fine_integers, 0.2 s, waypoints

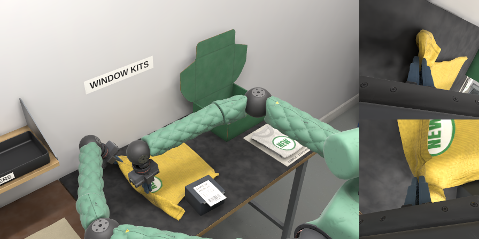R 743 257 77, 0 -12 -99, 1 -99 12, 3. L 999 236 32, 7 -59 -80, -4 -81 59, 3. Base. Camera -201 833 1223, 63 -50 -59, -63 -78 -2
74339,25676,7712,30203,187,53,268,99923,23586,3192,25087,-173,1074,267,0,0,0

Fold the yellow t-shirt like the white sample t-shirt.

73789,28818,6492,29527,182,62,546,100014,23657,3157,25213,-167,1090,0,0,3,2
